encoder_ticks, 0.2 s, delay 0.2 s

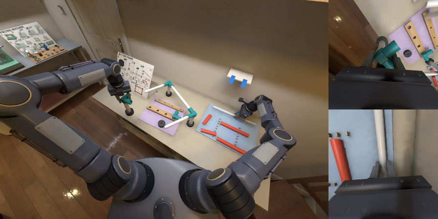R joints 51 78 63 34 -64 77 -86, 589 -512 24, 12 23 -97, 90 -44 1, 20. L joints 39 26 46 94 -40 73 42, 462 299 263, 0 0 -100, 42 -91 1, 50. Torso joints 571. Base. Camera 46 8 775, 58 7 -81, 11 -99 0
2625,2935,2764,2430,1315,2924,1071,20,2493,2341,2568,3122,1593,2877,2531,50,571,0,0,2048

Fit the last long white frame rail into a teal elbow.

2665,2877,2789,2541,1310,2928,1164,0,2493,2338,2570,3121,1595,2880,2531,40,570,0,0,2048
